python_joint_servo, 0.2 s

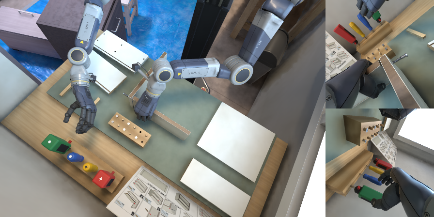R joints 58 57 -88 66 -41 17 17, 697 -277 177, 93 -18 -31, 19 98 0, 55, tips 15 12 125, 21 82 125, 4 82 125, -12 82 122, -27 84 109. L joints -12 40 -50 68 4 -72 48, 517 -94 65, -5 1 -100, -98 20 5, 9, tips 16 -31 123, 22 -56 125, 6 -56 124, -13 -56 121, -27 -55 109. Torso joints 681. Base. Camera 762 39 840, -35 -7 -93, -38 92 7
right.servo_j([1.012, 0.987, -1.542, 1.147, -0.716, 0.293, 0.297])
right.gripper.move(0.055)
right.move_thumb(0.015, 0.012, 0.125)
right.move_index(0.021, 0.082, 0.125)
right.move_middle(0.004, 0.082, 0.125)
right.move_ring(-0.012, 0.082, 0.122)
right.move_little(-0.027, 0.084, 0.109)
left.servo_j([-0.207, 0.699, -0.877, 1.181, 0.074, -1.256, 0.844])
left.gripper.move(0.009)
left.move_thumb(0.016, -0.031, 0.123)
left.move_index(0.022, -0.056, 0.125)
left.move_middle(0.006, -0.056, 0.124)
left.move_ring(-0.013, -0.056, 0.121)
left.move_little(-0.027, -0.055, 0.109)
torso.move(0.681)
base.move(0.000, 0.000, 0.000)

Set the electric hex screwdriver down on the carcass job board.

right.servo_j([1.011, 0.988, -1.542, 1.146, -0.715, 0.293, 0.298])
right.move_index(0.022, 0.082, 0.125)
left.servo_j([-0.206, 0.696, -0.877, 1.178, 0.077, -1.253, 0.845])
left.gripper.move(0.000)
left.move_thumb(0.016, -0.071, 0.103)
left.move_index(0.019, -0.031, 0.111)
left.move_middle(0.005, -0.039, 0.114)
left.move_ring(-0.012, -0.049, 0.118)
left.move_little(-0.027, -0.054, 0.108)
